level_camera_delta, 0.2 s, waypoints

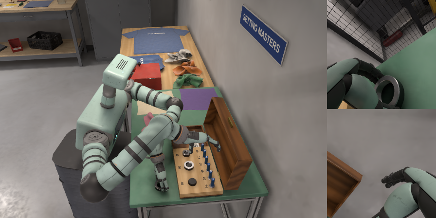R 134 683 661, 32 94 11, 94 -31 -10, 81, tips 13 -10 103, 18 89 104, 3 90 105. L -31 982 735, 0 100 0, -41 0 91, 52, tips 13 -6 105, 18 -71 105, 3 -70 105. Base. Camera 1847, -1 60 80, 100 2 0

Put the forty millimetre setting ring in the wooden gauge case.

R500500500t500500500i500500500m500500500 L501484500500500500485t501486499i500509499m500505499
